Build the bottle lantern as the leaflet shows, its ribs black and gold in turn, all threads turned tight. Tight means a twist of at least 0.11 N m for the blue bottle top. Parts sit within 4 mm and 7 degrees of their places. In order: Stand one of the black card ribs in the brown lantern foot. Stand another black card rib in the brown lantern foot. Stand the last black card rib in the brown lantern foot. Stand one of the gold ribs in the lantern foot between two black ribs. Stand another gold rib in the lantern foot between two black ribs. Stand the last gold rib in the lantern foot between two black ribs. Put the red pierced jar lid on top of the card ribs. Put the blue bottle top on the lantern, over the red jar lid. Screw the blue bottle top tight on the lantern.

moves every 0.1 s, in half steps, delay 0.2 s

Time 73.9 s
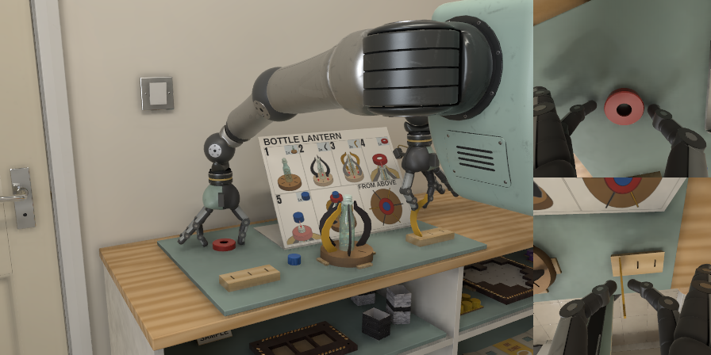C512 R593586556505600499588496548015t500483645i523601631m500516647r477602629e654477546 L470607552500600500600500509074t500547645i523400632m500455647r477398630e504512484

L500498490
hold
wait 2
R500500498t500502500i500502498m500497500
Rt500504500m500495500 L503496492
Rm500495500
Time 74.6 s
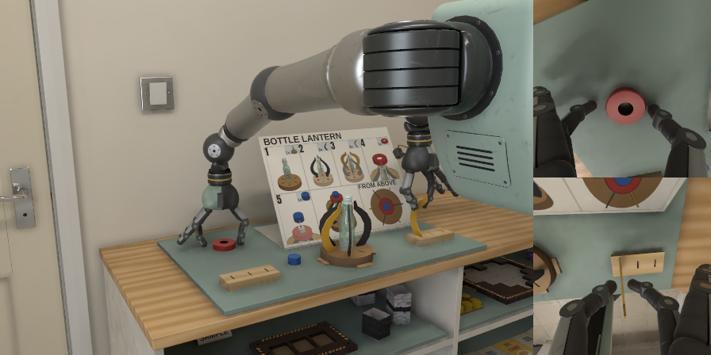C512 R593586556505600499588496548015t500483645i523601631m500516647r477602629e654477546 L469607551500600500600500509074t500547645i523400632m500455647r477398630e504512484

Rt500504500m500494500
Rt500504500m500494500
Rt500504500m500494500
Rt500504500
R500494498t500501500m500498499
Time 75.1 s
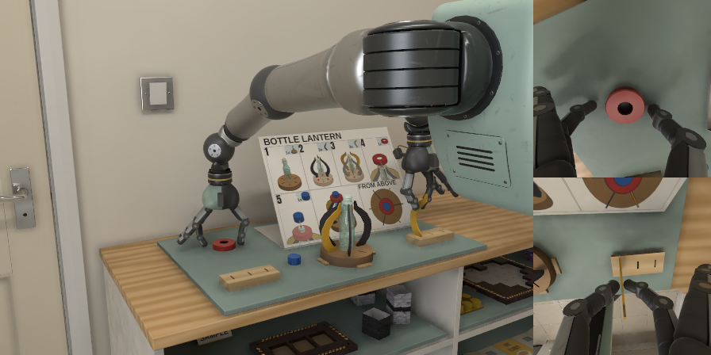C512 R593586556505600499588496548002t500488645i523600631m500508647r477602629e654478546 L469607551500600500600500509074t500547645i523400632m500455647r477398630e503511484

R501474496500510500500t500508496i500500499m500485492r500497502
R499450496500522500500t500517491i500498502m500473483r500494505
R497436495500534500500t500522487i500495504m500466477r500494505
R495434491500544500500i500494504r500494505
R492452487500556500500i500494505r500494505
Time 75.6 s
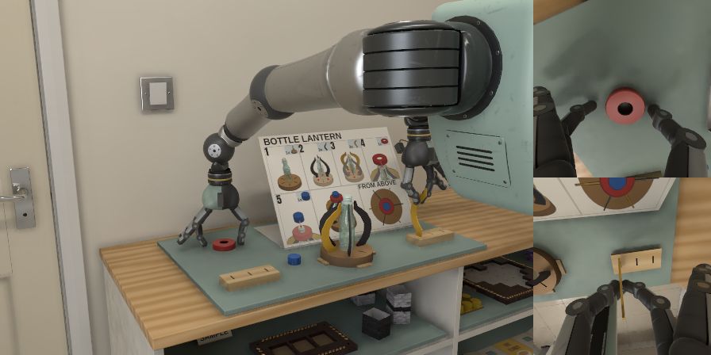C512 R593579556505600499592496538000t500491644i523598634m500505646r477599632e656474545 L469607551500600500600500509074t500547645i523400632m500455647r477398630e503511484

R489476482500564498500i500493505r500493505
R485492479500568498500i500493504r500493504e486500502
R481496479500570500500i500495503r500494504e480488497
R481498477500572500500i500496502r500493504e480492499
R480498474500572498500i500495503r500493504
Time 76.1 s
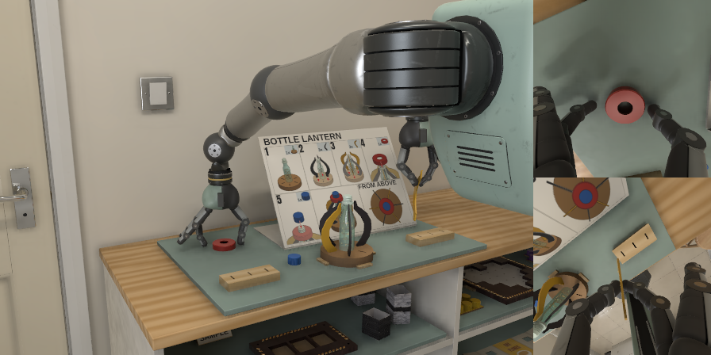C512 R590570552504600496598495481000t500491644i523587641m500505646r477589640e655471544 L469607551500600500600500509074t500547645i523400632m500455647r477398630e503511484

R476500474500574498500
R474502473500572498500e479510505
R470502473498572500500i500498501r500497501e474496500
R468502473498572500500e472498499
R464504472500574498500e471512505
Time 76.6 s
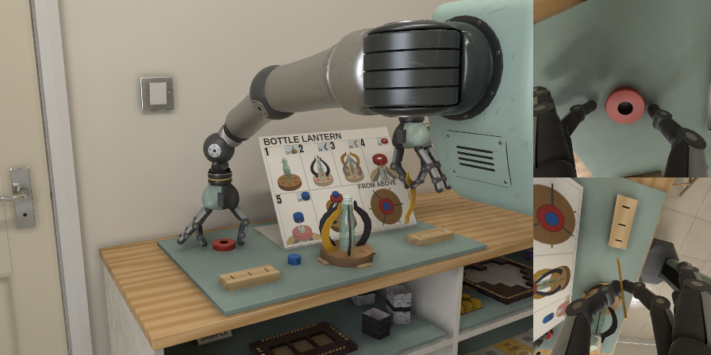C512 R583571545503600494563494423000t500491644i523582644m500505646r477581644e650472544 L469607551500600500600500509074t500547645i523400632m500455647r477398630e503511484

R460506469498574498500i500499500r500498501e468520507
R456506471498574500500e466520507
R452508468498572500500e463522506
R449508467498572500500i500498501e457522503
R447510467498568502500
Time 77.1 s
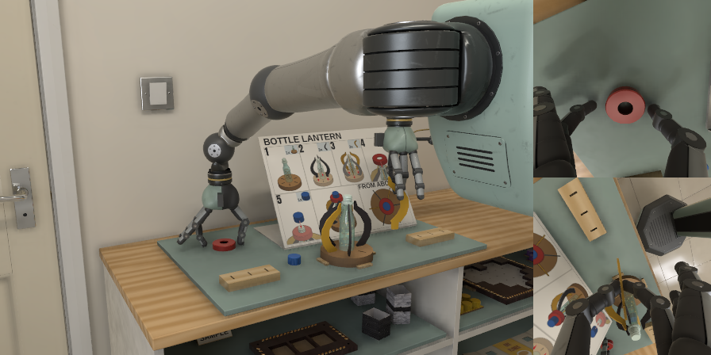C512 R572572538499600492498492400000t500491644i523580644m500505646r477578645e642476546 L469607551500600500600500509074t500547645i523400632m500455647r477398630e504511484

R445514463498556502500
R450518461498540500500
R459518465498522500500
R474512475500508502500
R488504486
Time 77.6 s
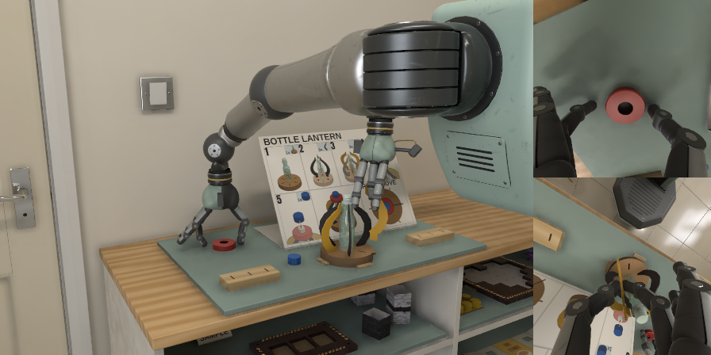C512 R558577528495600491450490414000t500491644i523578645m500505646r477578645e629482546 L469607551500600500600500509074t500547645i523400632m500455647r477398630e503511484

hold
hold
hold
hold
R496506497
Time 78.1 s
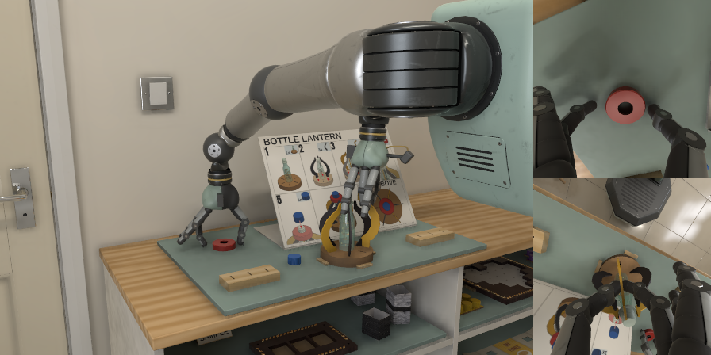C512 R555578526494599492448490415000t500491644i523578645m500505646r477578645e628483545 L469607551500600500600500509074t500547645i523400632m500455647r477398630e503511484

R490510496
R490508496
R494504497
hold
hold
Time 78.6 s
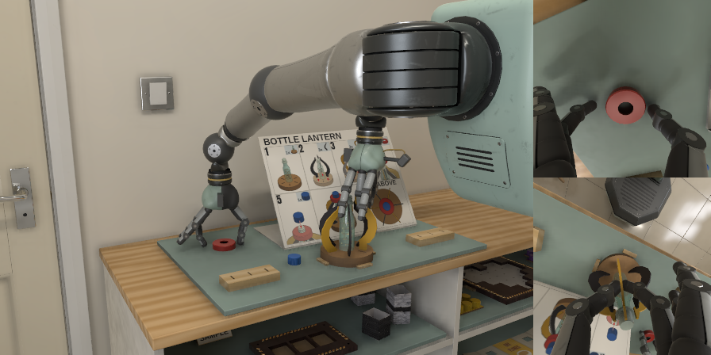C512 R553580526494599491448490415000t500491644i523578645m500505646r477578645e626484545 L469607551500600500600500509074t500547645i523400632m500455647r477398630e503511484

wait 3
R500500498
hold
R500506498
R500508498
R500506498
hold
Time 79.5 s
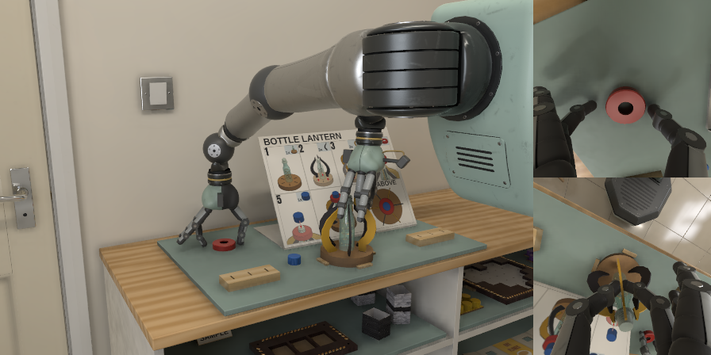C512 R553581526494599491448490415000t500491644i523578645m500505646r477578645e625485545 L469607551500600500600500509074t500547645i523400632m500455647r477398630e503511484

hold
R503498496
R503500496
R502508498
R502516498
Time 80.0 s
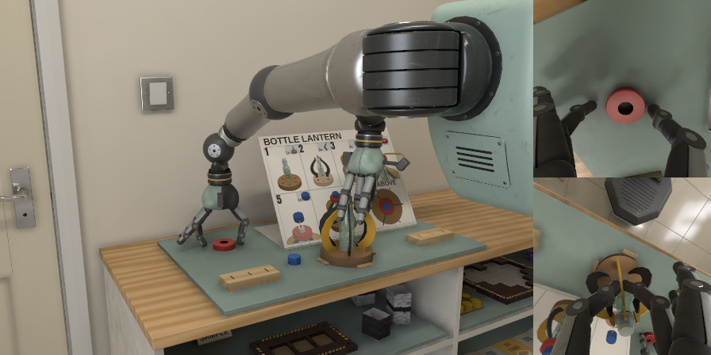C512 R553582526494599492448490415000t500491644i523578645m500505646r477578645e625485545 L469607551500600500600500509074t500547645i523400632m500455647r477398630e503511484

R500516498
R500512498
R502508498
R502502498
hold
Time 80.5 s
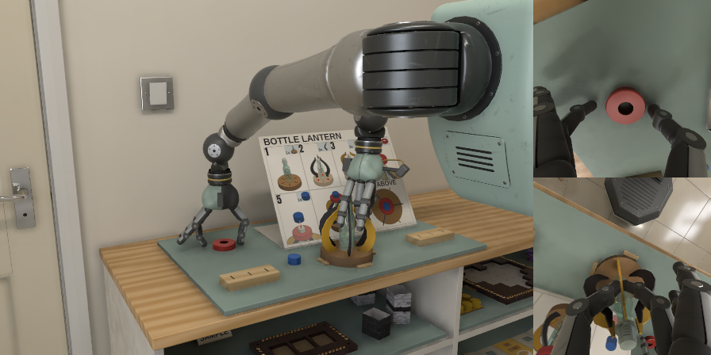C512 R553585526494599491448490415000t500491643i523578645m500505646r477578645e625488546 L469607551500600500600500509074t500547645i523400632m500455647r477398630e503511484

hold
R502500498t500515492m500474485 L505500497t500498500i500497497m500502500
R502498498t500505498m500491496 L507498497t500495500m500505500
Rt500499500m500500501
Rm500501500 Lt500496500i500497497m500505500
L503498494t500496500m500505500
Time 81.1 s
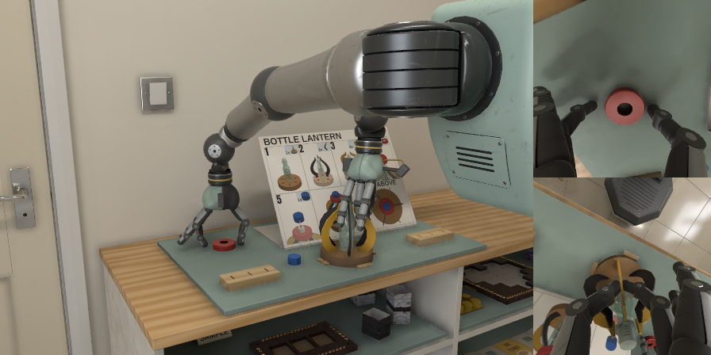C512 R553585526494599491448490415000t500490644i523578645m500506646r477578645e625488546 L470607551500600500600500509069t500545645i523400632m500458647r477398630e504512484

R500496498t500499500m500500499 Lt500495500m500505500
R500478498500498500500t500497500m500502499e497480495 Lm500505500
R502458498500496500500t500493500i500508496m500508499r500508496e501468494 Lt500495500m500505500
R507442497503492505500t500492500i500514492r500514492 Lt500495500m500505500
R510440500508488511500t500495501i500518489r500514492 Lt500495499i500497497m500507499
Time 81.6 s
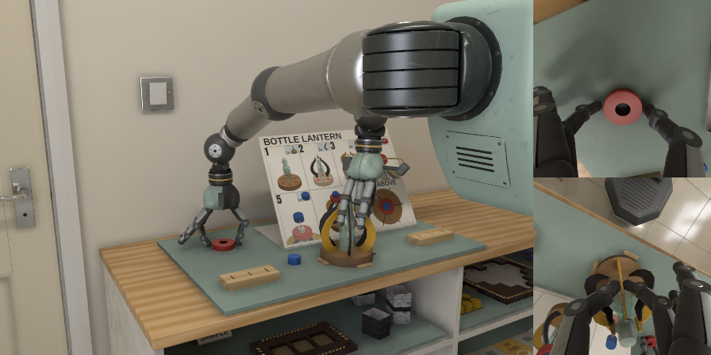C512 R553582526494599491449490414003t500488644i523578645m500509646r477578645e625484545 L470607552500600500600500509057t500539645i523401632m500464647r477398630e504512484

R520460503515482521500t500498501i500516489m500502501r500513491 Lt500486497i500499499m500522495r500502502
R528484504520478529500t500500501i500511492r500512492 Lt500477494i500502502m500535488r500505504
R534500505520476540500i500506495r500510493 L503496494t500475493i500505504m500538486r500508506
R535510508519474544500i500503497 L503490494500498500500t500473493i500506504m500538486r500507506
R536522506517474545500 L505474495500496500500t500474493i500506504m500538486r500507505
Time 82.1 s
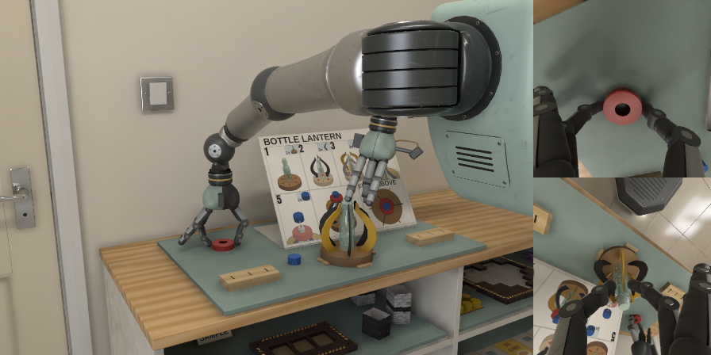C512 R557572527476597502465493407015t500482645i523600632m500515647r477598633e645481547 L470607551500600500600500509052t500537645i523403634m500467646r477402633e504512484

R534532503515476545500i500502498r500501499 L509454493500492500500i500505504r500507504
R534542503513478543500i500504497r500502498 L522432487500482500500i500507504r500507504
R530550505510482540500 L542418480500474500500r500507504
R526562504508484536500i500502498 L560412477500470500500i500504502r500507504e460420471
R524568504507486532500r500503497 L573416475500468500500i500505502r500507504e470422471
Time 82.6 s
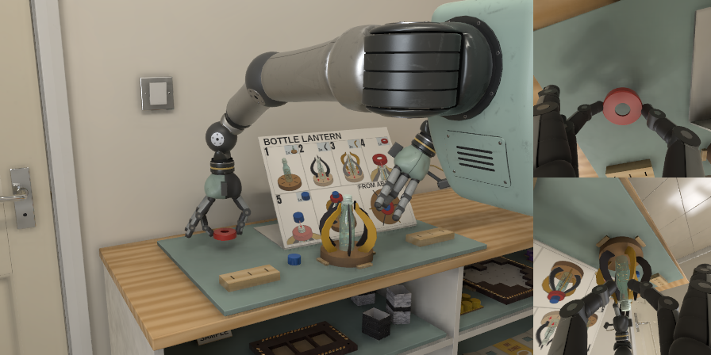C512 R565580529438578505489497401015t500483645i523601630m500515647r477601631e683503542 L473596551500600500598500520052t500536645i523413641m500467646r477413640e497498480

R516554503505492521500 L579426474498470500500
R506536501 L583434473498472498500i500505502r500503501
R498518500500498502500e493506503 L587440476500474498500i500504502e496456485
R496506497e491498505 L589446474500474498500e508452491
Re495498503 L596452471498476498500r500501500e519450497
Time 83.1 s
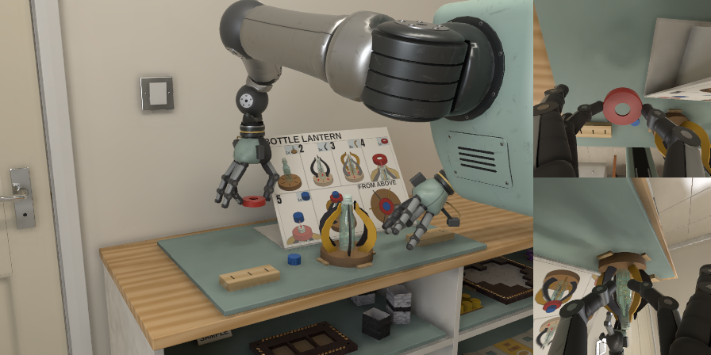C512 R569593530424565502497500400015t500483645i523602629m500515647r477601631e692513536 L494574545500600500589500547052t500536645i523420644m500467646r477421645e490480472

L604456468498478498500e527448498
L608462469500480500500e528460502
L609468467500482500500e527476508
L608476469498484498500e533476511
L602484470498486498500e540476515
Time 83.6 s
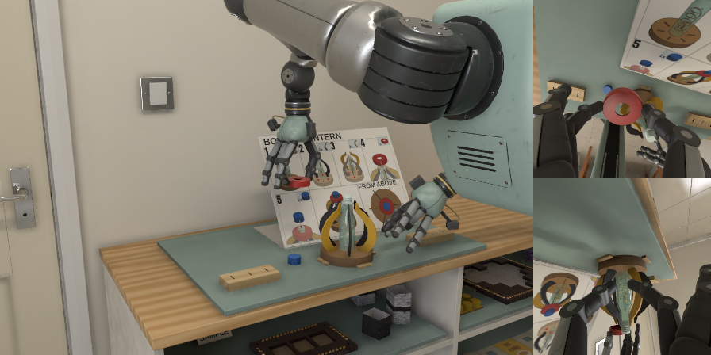C512 R569594530424565502497500400015t500483645i523602629m500515647r477601631e692513536 L522562538499600500577500564052t500536645i523422645m500467646r477422645e495468471

L579506474500490500500e532494517
L555524483500494498500
L528532488
L509530495
L501518496
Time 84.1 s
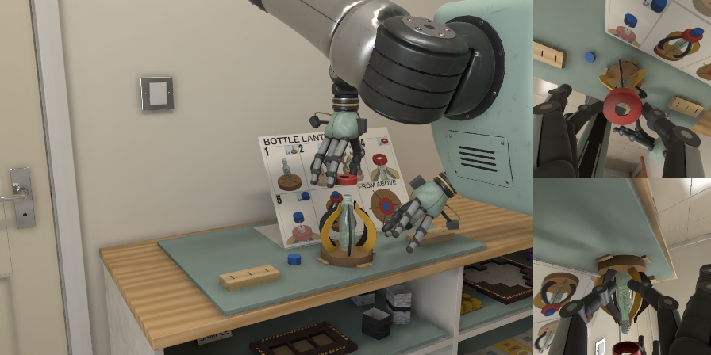C512 R569594530424565502497500400015t500483645i523602629m500515647r477601631e692513536 L544564532500600500570500571052t500536645i523422645m500467646r477422645e502467475

hold
hold
hold
hold
hold
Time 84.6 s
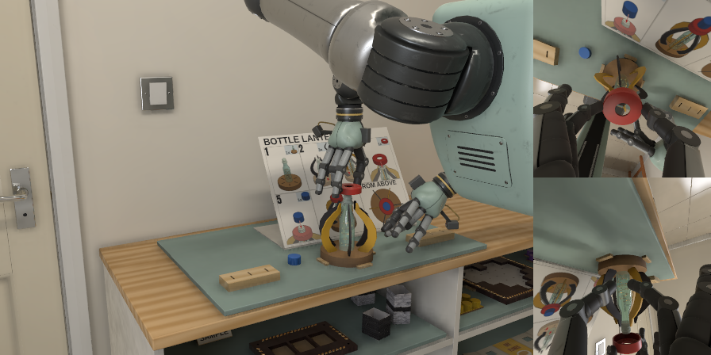C512 R569594530424565502497500400015t500483645i523602629m500515647r477601631e692513536 L545567531500600500570500571052t500536645i523422645m500467646r477422645e502468476

hold
L498498498
L498498500
R498498498 L498500500
L498500498
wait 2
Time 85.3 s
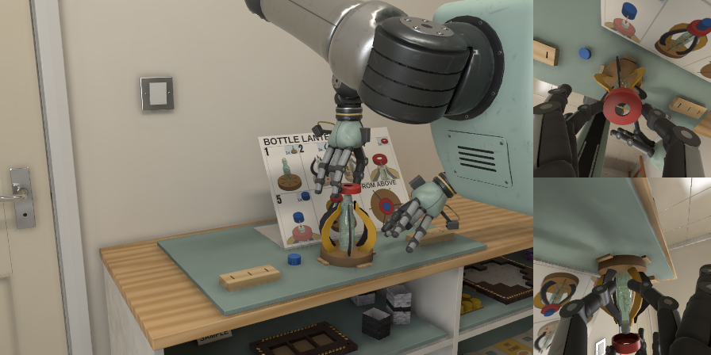C512 R569594530424565502497500400015t500483645i523602629m500515647r477601631e692513536 L544567532500600500570500571052t500536645i523422645m500467646r477422645e502469476

L499506496
L497514495
L497518495
L499518496
L499518496
L499518496
